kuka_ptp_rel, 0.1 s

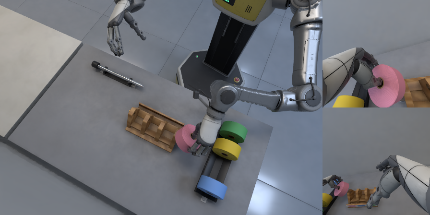R joints 40 41 7 109 -118 80 -130, 639 -191 1124, 22 71 -67, 98 -12 19, 104, tips 9 -10 133, 25 112 135, 7 113 135, -11 113 131. L joints 54 43 -53 103 22 -83 92, 764 186 936, 28 -15 -95, -88 -44 -19, 35, tips 15 -28 134, 25 -79 135, 7 -80 135, -11 -74 131. Torso joints 665. Base. Camera 985 186 1734, -31 -22 -92, -59 81 1

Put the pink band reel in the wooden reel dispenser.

L: PTP_REL {A1 -2.35, A2 -0.04, A3 0.83, A4 2.71, A5 -2.87, A6 -0.19, A7 3.74}
L: GRIP(20.2)
